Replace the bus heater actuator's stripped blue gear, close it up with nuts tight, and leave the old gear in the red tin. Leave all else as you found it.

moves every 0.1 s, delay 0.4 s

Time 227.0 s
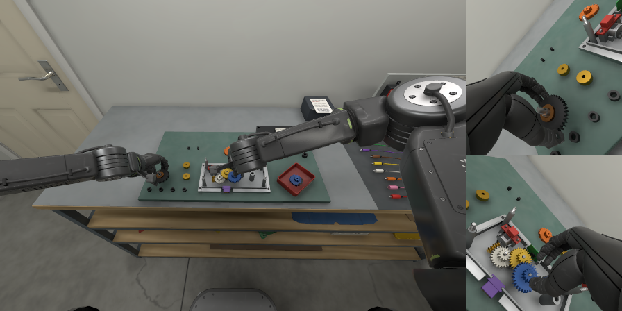C548 R500613340500600500485500599026t512520605i520558605m505559606r492535554l483532549e574541309 L438621340500600500480500402051t513493605i520429605m506429605r491464547l482465543e378548274 E500549

R492499562501497500500
R493505555501497500500
R495513544501497501500
R497523531501497501500m500499500
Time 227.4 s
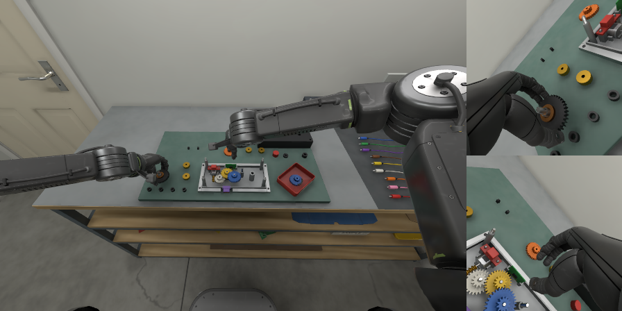C548 R499606353500600499481501598026t512520605i520558605m505559606r492534555l482533550e573537308 L438621340500600500480500402051t513493605i520429605m506429605r491464547l482465543e378548275 E500549

R499532519
R500535509501498500500e487521503
R501531503e491518502
R500520500
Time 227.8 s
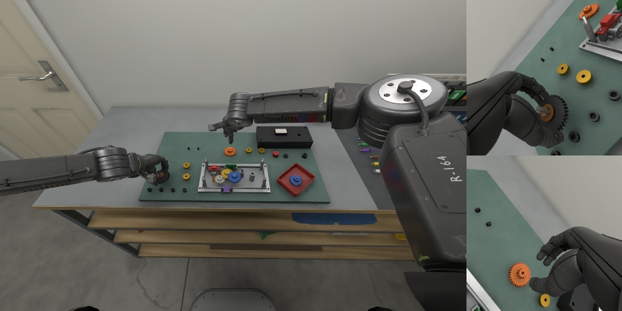C548 R496609372500600499477501597026t512520605i520558605m505559606r492534555l482533550e564543311 L438622340500600500480500402051t512492605i520429605m506428605r491464547l482465543e378548274 E500549

R501511498
hold
hold
hold
